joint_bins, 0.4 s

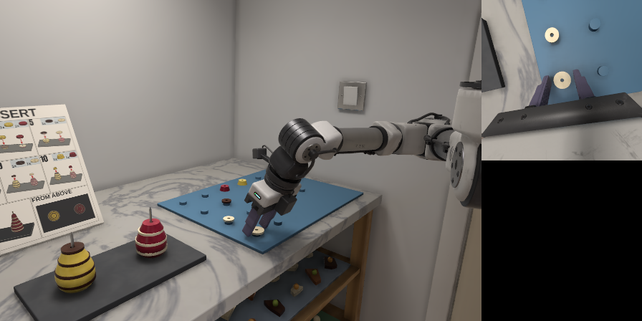R joints 66 86 -90 142 -118 86 74, 635 32 30, 44 2 -90, 5 -100 0, 44. Torso joints 617. Base. Camera 174 530 352, 70 -67 -25, -69 -72 2

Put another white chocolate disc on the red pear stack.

128 128 128 128 128 128 128 67 128 128 128 128
